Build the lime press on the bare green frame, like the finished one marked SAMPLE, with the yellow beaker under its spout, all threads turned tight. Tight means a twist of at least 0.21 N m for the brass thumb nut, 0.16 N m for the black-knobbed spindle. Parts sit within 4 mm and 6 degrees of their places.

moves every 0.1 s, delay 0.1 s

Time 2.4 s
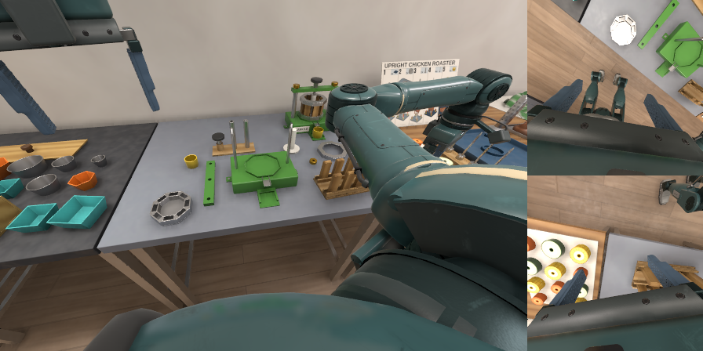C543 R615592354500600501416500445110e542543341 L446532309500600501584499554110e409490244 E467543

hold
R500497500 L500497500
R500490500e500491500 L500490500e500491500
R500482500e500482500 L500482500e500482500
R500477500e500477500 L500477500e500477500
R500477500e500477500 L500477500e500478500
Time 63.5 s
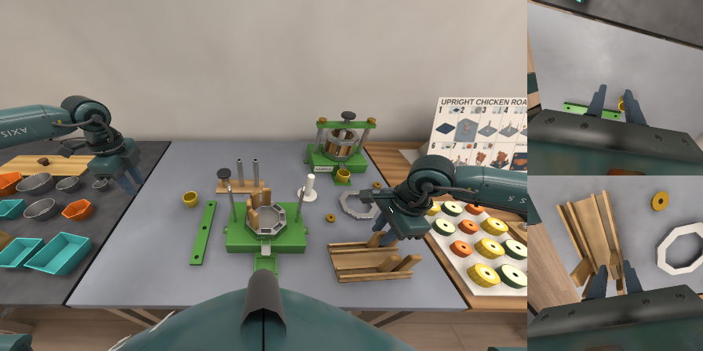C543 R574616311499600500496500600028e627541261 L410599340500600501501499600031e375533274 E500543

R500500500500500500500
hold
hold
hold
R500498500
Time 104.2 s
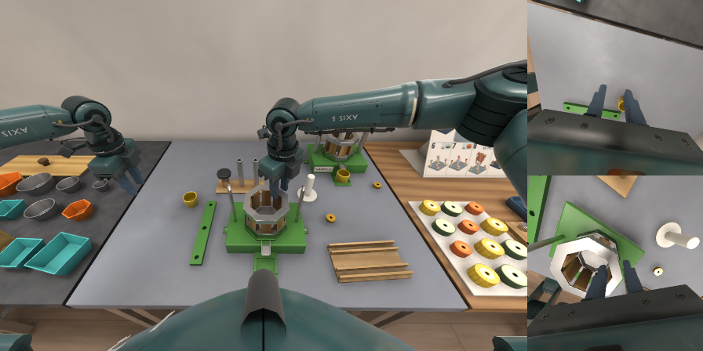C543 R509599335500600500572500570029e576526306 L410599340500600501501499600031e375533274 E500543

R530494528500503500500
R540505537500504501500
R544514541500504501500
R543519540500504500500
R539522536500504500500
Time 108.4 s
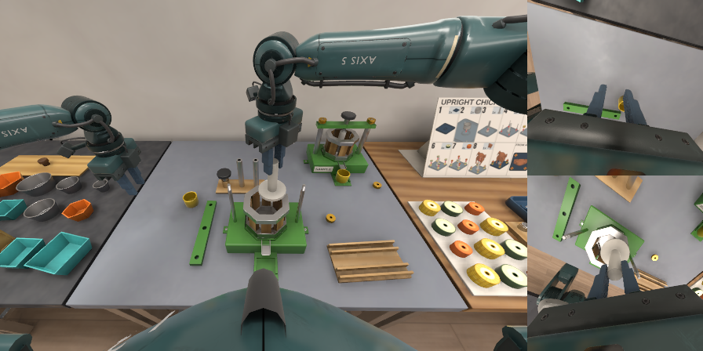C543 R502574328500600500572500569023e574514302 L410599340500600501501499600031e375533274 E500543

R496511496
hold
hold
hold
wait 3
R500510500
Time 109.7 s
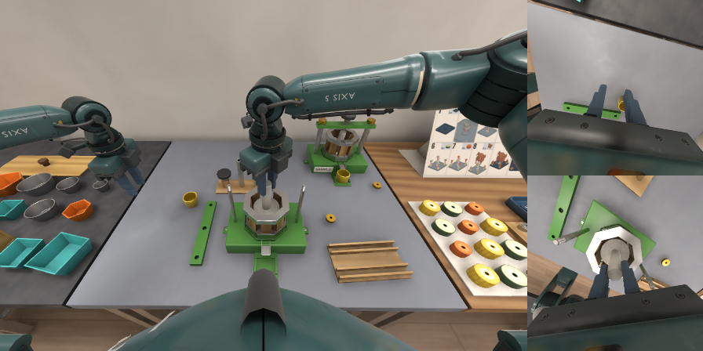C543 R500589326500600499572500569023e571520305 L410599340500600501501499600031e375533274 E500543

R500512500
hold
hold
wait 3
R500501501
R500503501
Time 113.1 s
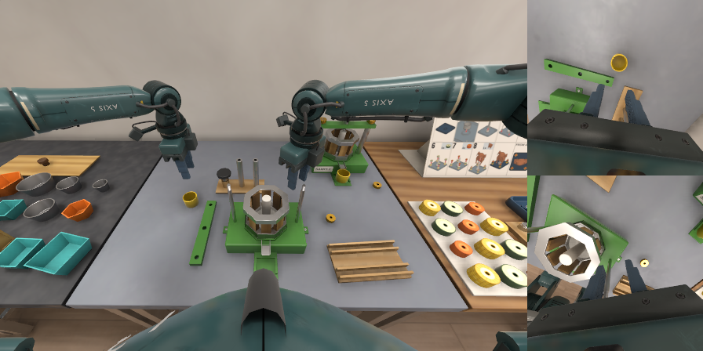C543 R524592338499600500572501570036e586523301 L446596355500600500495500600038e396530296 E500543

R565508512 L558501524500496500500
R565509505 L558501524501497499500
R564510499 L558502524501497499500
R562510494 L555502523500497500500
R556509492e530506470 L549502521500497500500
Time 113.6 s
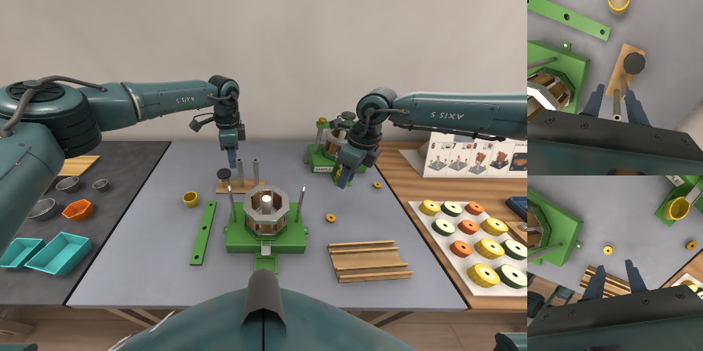C543 R559597341499600500572501570036e607528289 L478597368501600500488500599038e427533309 E500543

R542507493e521504477 L536501515
R525504495e512503486 L522501509501499500500
R511501498e505502494 L509500505
R503500500e502499497
hold
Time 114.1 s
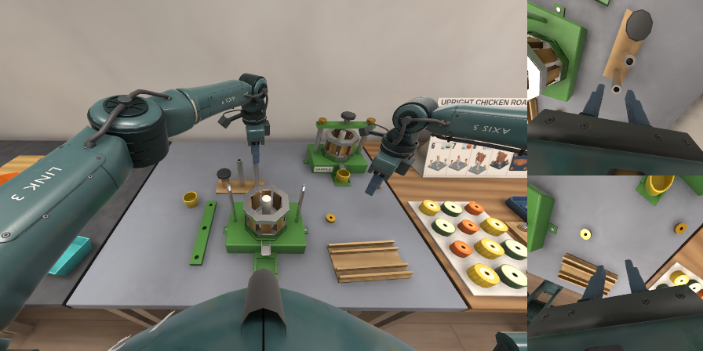C543 R575600339499600500572500570036e617530278 L492598373501600500485500599038e451538310 E500543

L499500501
hold
hold
hold
L500505500
L499510501
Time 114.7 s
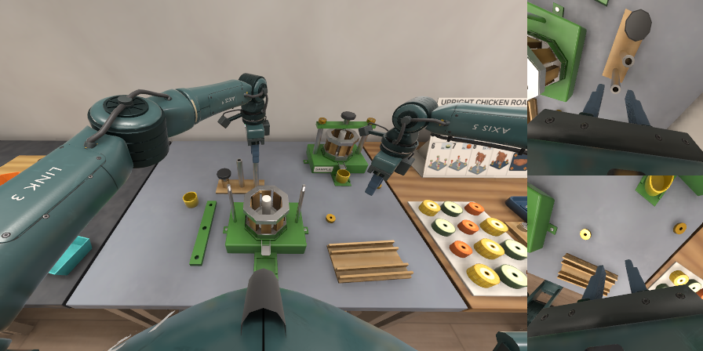C543 R575600339500600500572500570036e617530278 L492598373501600500485500599038e451538310 E500543

L499517501
L500520501
L500517500
L500511500
hold
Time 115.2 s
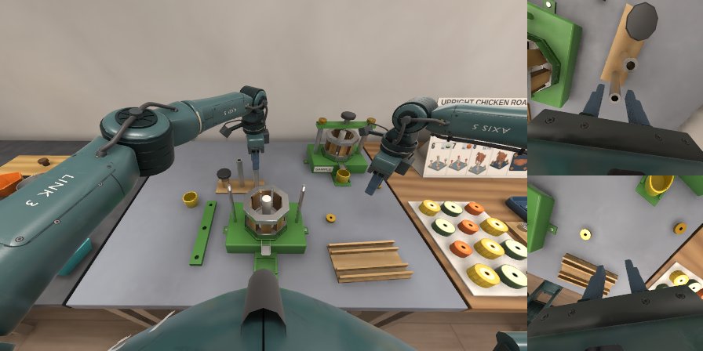C543 R575600339500600500572500569036e617530278 L492606374501600500485500599038e452542310 E500543

hold
hold
L500500500501500500462
hold
hold
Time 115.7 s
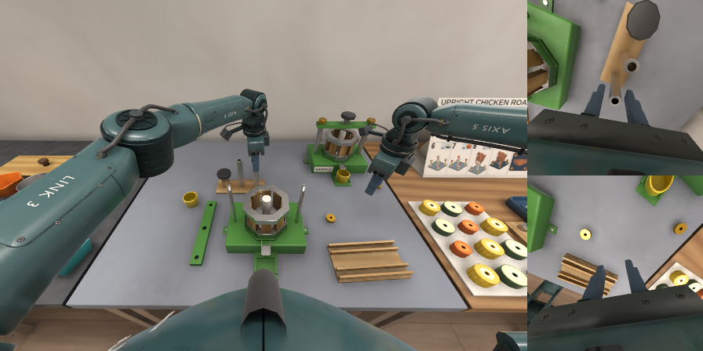C543 R575600339500600500572500570036e617530278 L492607374501600501485499599031e452543310 E500543

hold
hold
hold
L500494500
L500484500499500500500
L500472499
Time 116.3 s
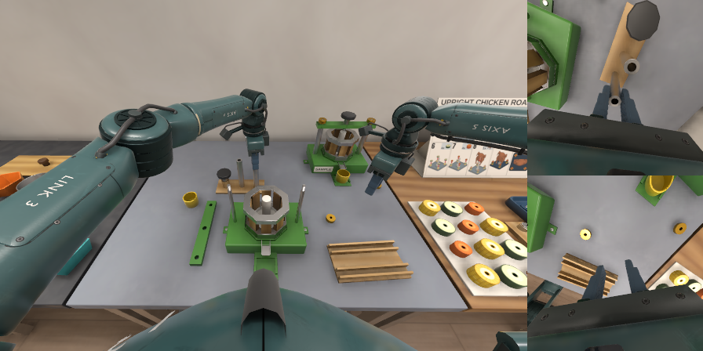C543 R575600339500600500572500570036e617530278 L492607373500600501485499599019e451543310 E500543

L502462498
L507455490
L516452477500498500500
L523452466
L527453460500497500500
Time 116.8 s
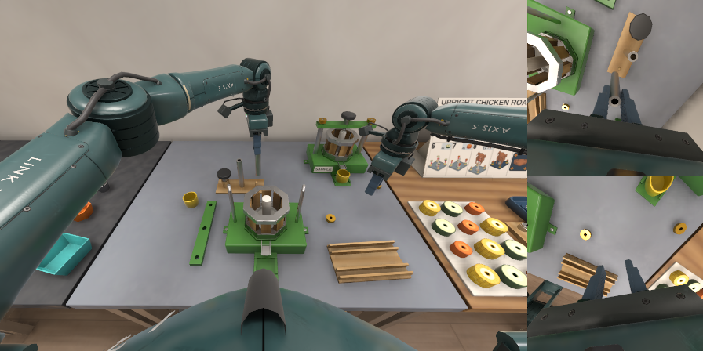C543 R575600339500600500572500570036e617530278 L495587369501600500484500599019e448531310 E500543

L528456457500497500500e496467492
L529459455500497500500e501468490
L531462454500497500500
L532464453500497500500
L531469454500497500500
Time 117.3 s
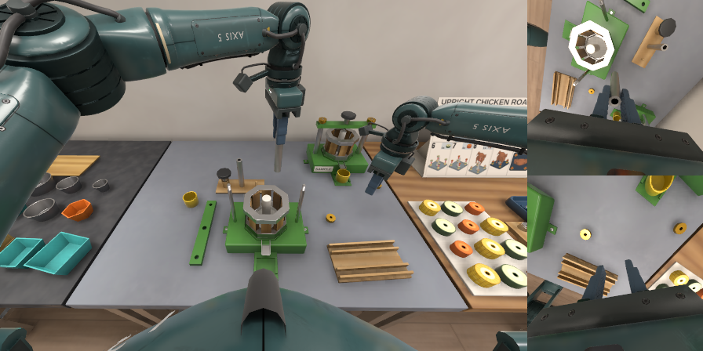C543 R575599339500600500572500570036e617530278 L510563346500600501479499598019e446514305 E500543

L527478460499497499500
L520490470499498499500
L511502484
L504508493
L501505499
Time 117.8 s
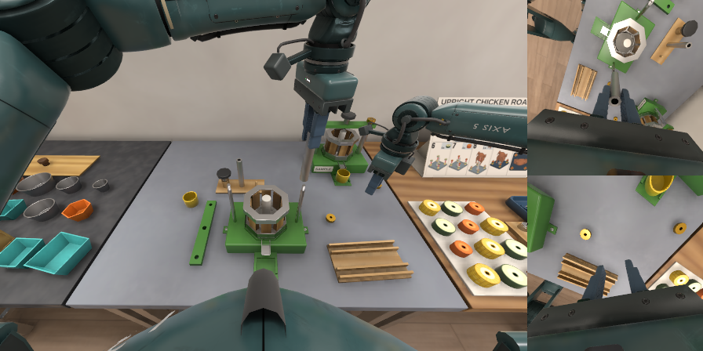C543 R575599339500600500572500570036e617530278 L522554327501600501475500597019e451507302 E500543

hold
hold
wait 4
L500500500
L500502499
L500504499500500501500
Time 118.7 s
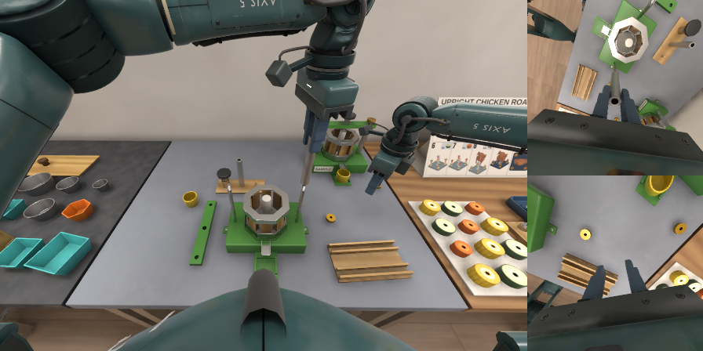C543 R575599339500600500572500570036e617530278 L522556327501600501475500597019e451507302 E500543

L500504500
L500504500
L500505500
L500505500
L500504500
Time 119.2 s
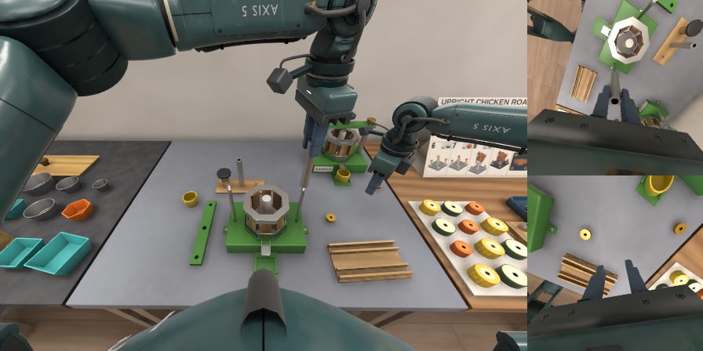C543 R575599339500600500572500569036e617530278 L523558327500600501475500597019e452508302 E500543

L500504500
L500504500
L500505500
L500505500
L500504500
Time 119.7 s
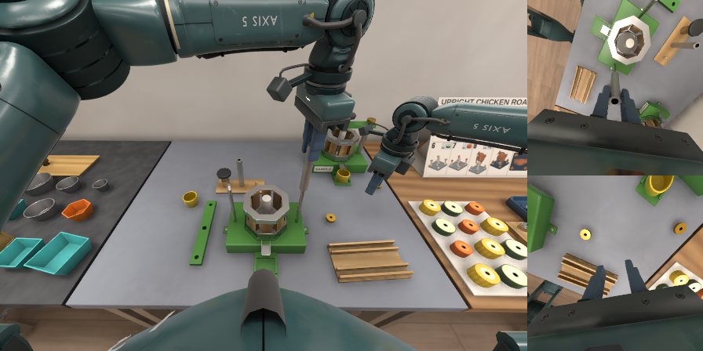C543 R575599339500600500572500570036e617530278 L523561327500600501475500597019e451510303 E500543

L500504500
L500503499
hold
L500500500
hold
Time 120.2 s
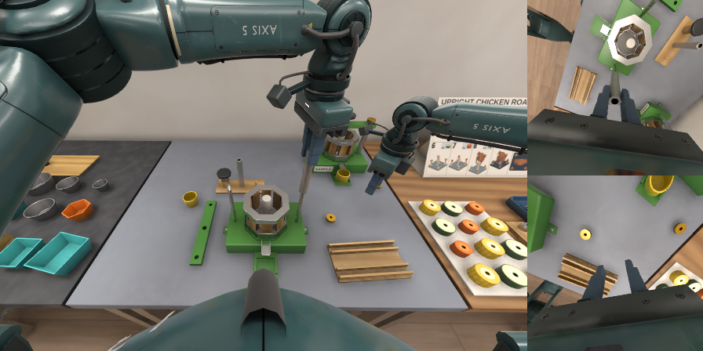C543 R575599339500600500572500570036e617530278 L523563327500600501475500597019e451510303 E500543

hold
L500504500
L500510500
L500520500
L500528500
L500533500
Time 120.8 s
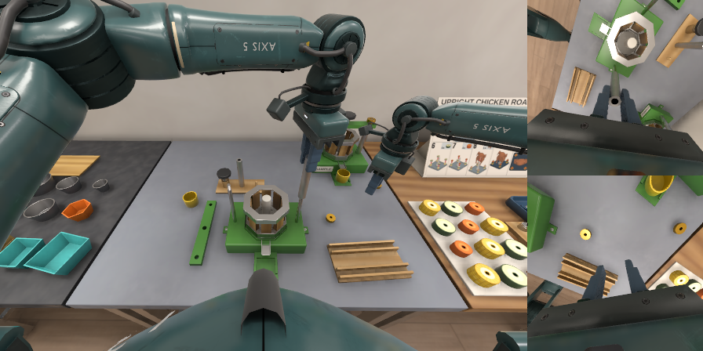C543 R575599339500600500572500570036e617530278 L523570327500600500475500597019e451512304 E500543

L500534499
L500534499
L500533500e502512504
L500531500
L500526499
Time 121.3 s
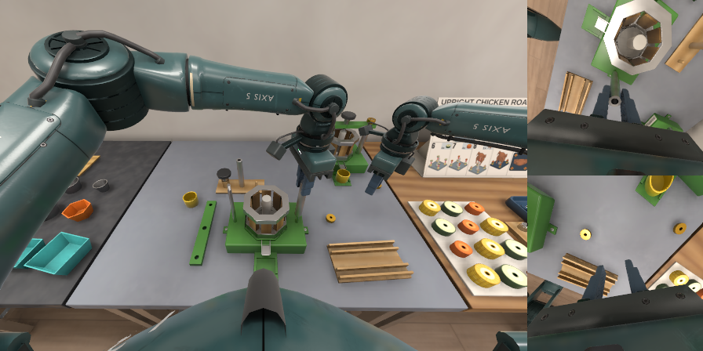C543 R575600339500600500572500570036e617530278 L523588327500600501475499597019e451521307 E500543

L500519499
L500511500
L500505500
hold
hold
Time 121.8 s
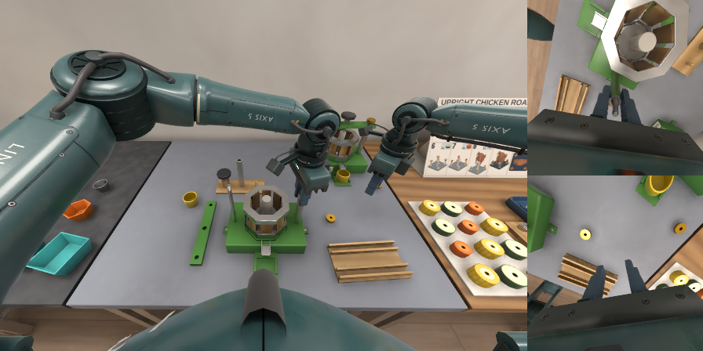C543 R575600339500600500572500569036e617530278 L523596327500600501475500597019e452525308 E500543

L500499500500500500513
hold
hold
hold
hold
hold
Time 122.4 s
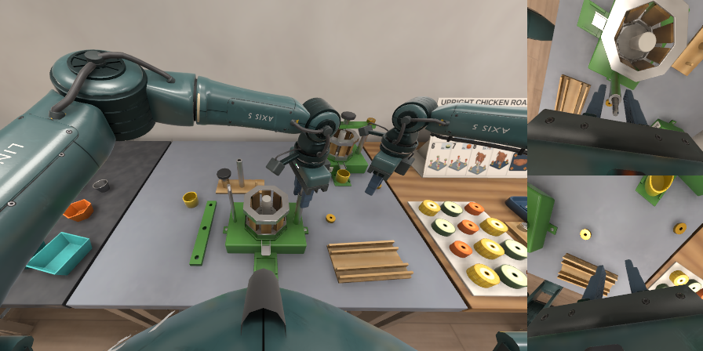C543 R575600339500600500572500570036e617530278 L523596327500600501475500597032e452525308 E500543

L500491500
L500480500
L500471500
L500468500500500500506
L496471504
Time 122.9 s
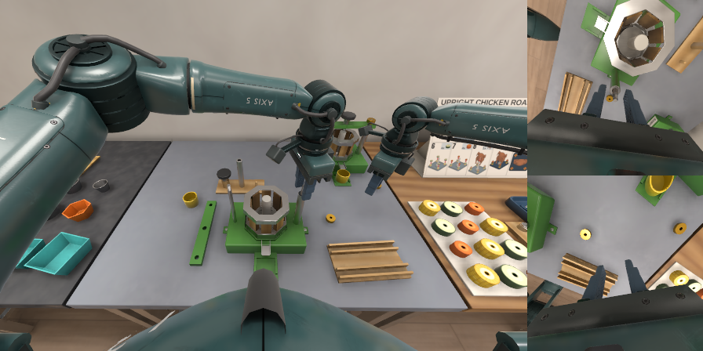C543 R575600339500600500572500570036e617530278 L523587327500600501475499597033e451521307 E500543

L491479510500499500500
L479491522500498500500
L468500534500497500500
L461508541500496500500
L460513542500495500500
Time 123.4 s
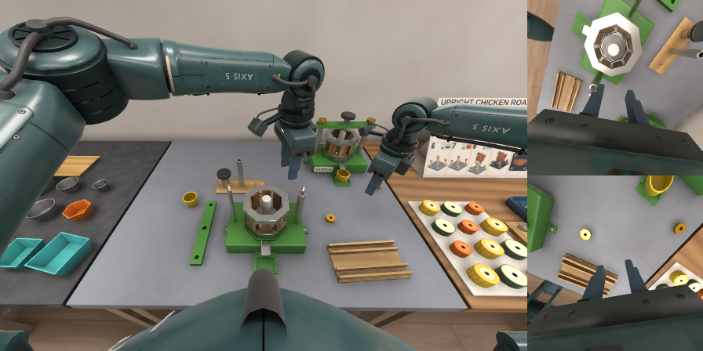C543 R575600339500600500572500570036e617530278 L512580338500600501472499596038e445519307 E500543

L460515542500496500500
L460517542500496500500
L460518542500496500500
L461519541500496500500
L464520538501496500500
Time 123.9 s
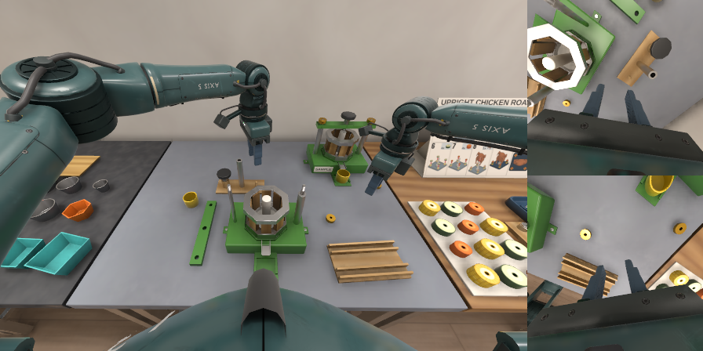C543 R575600339500600500572500570036e617530278 L491589361501600500464500593038e436527309 E500543

L469520533501496500500
L479517523
L488513513
L496506505
hold
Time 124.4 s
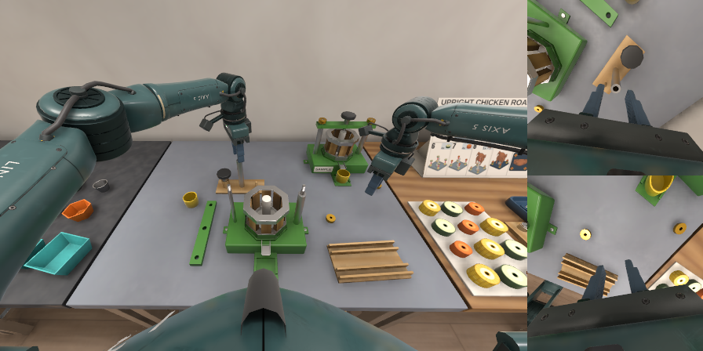C543 R575600339500600500572500569036e617530278 L478598374501600501460500592038e437535310 E500543

L500500500
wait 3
L500504500
L500510500500499500500
L500517500
L500520500
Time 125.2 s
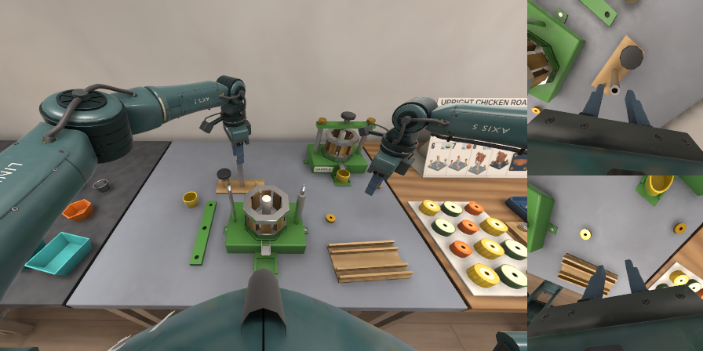C543 R575600339500600500572500570036e617530278 L478600374501600501460500592038e437537311 E500543

L500516500
L500511500
hold
L501502500
hold
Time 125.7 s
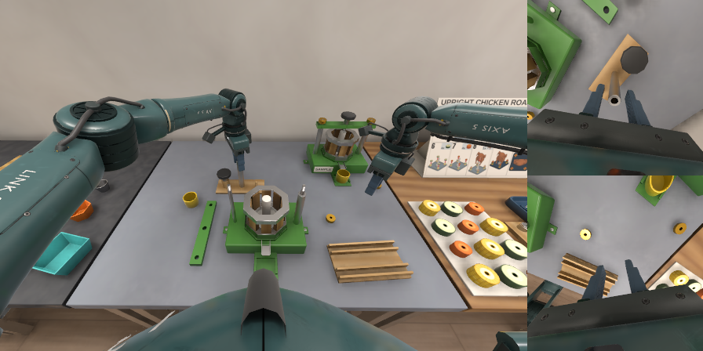C543 R575600339500600500572500570036e617530278 L478607374501600501460499591038e438540311 E500543

hold
L500500500500500500462
hold
hold
hold
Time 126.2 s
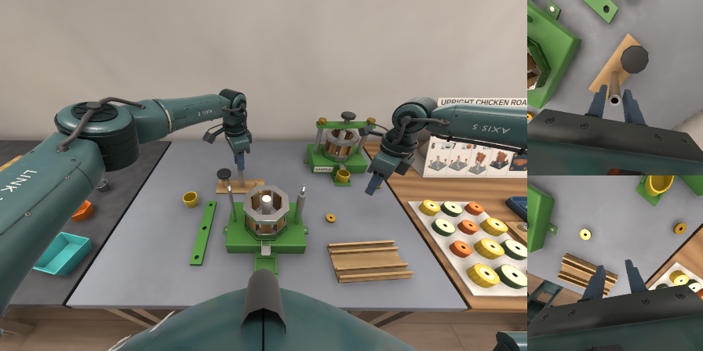C543 R575600339500600500572500570036e617530278 L478607374501600501460499591024e438540311 E500543

hold
hold
L500498500
L500490500
L500479500
L500470499
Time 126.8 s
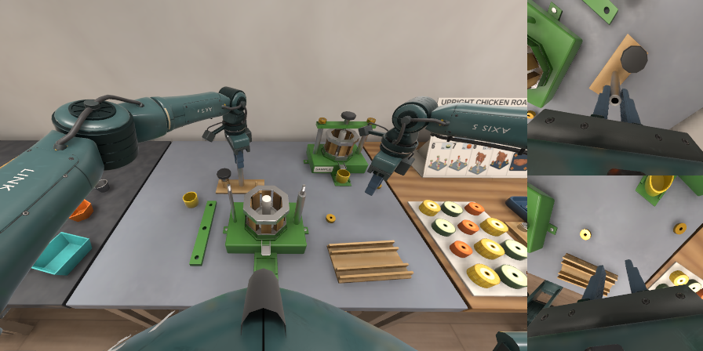C543 R575600339500600500572500570036e617530278 L478605374501600501460500591018e438540311 E500543

L500464497
L500458486500501500500e485470495
L500454473500503500500
L499452463500504500500
L499452458499504500500
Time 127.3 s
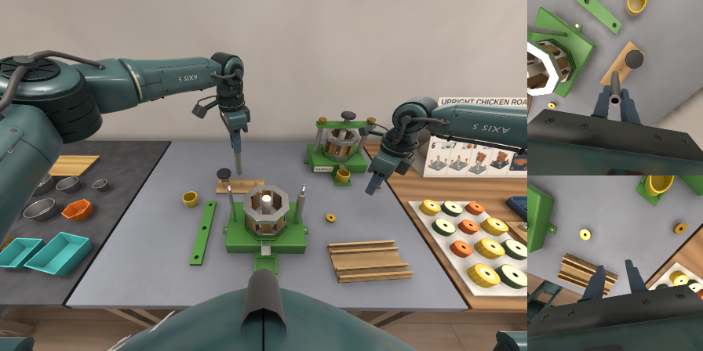C543 R575600339500600500572500570036e617530278 L478583366501600501462499593018e431526308 E500543

L500454456499505500500
L500455454499505500500
L500457452500505500500
L500462451500505500500
L500471454499504500500
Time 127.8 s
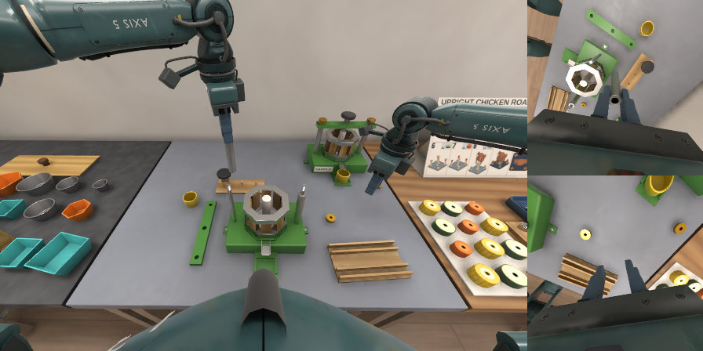C543 R575600339500600500572500570036e617530278 L478560342501600502471499596018e416511300 E500543

L500482462499504500500e487487487
L500497476e491494492
L500508489e495500498
L500508497
hold
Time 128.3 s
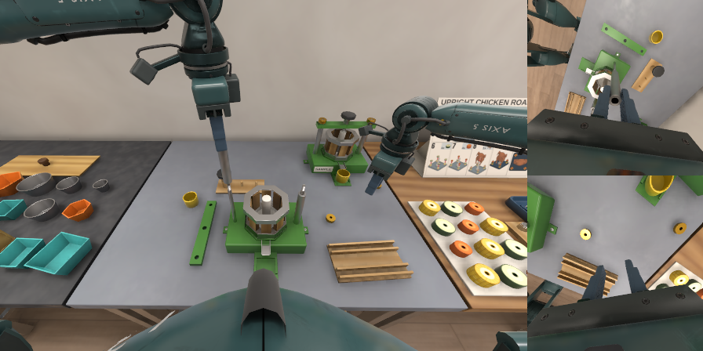C543 R575600339500600500572500569036e617530278 L478556327501600501475499597018e410506294 E500543

hold
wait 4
L500501500
L500502500
L500503500
L500504500
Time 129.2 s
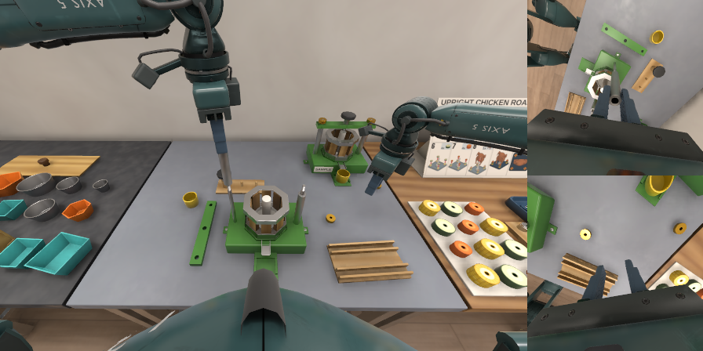C543 R575600339500600500572500570036e617530278 L478557328501600501475499597018e410507295 E500543

L500505500
L500505500
L500504500
L500504499
L500505499
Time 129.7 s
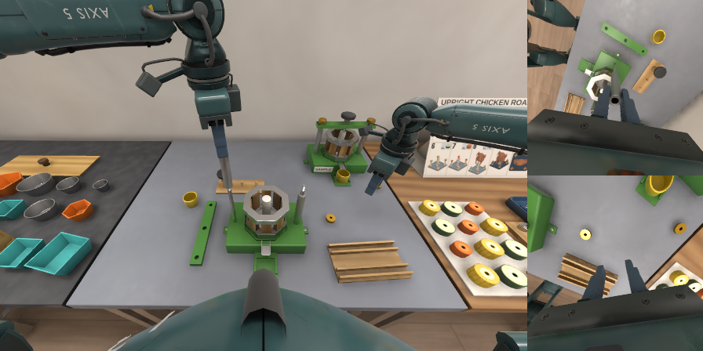C543 R575600339500600500572500570036e617530278 L478559328501600501475499597018e409508295 E500543

L500505500
L500505500
L500505500
L500505500
L500504500
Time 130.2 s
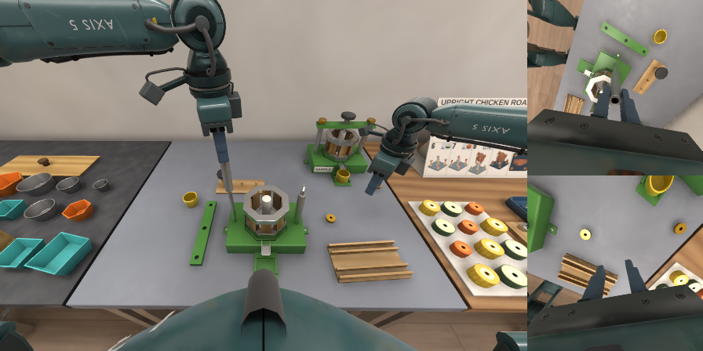C543 R575600339500600500572500570036e617530278 L478562327501600501475499597018e409509296 E500543

L500503500
hold
hold
hold
L500504500
L500511500
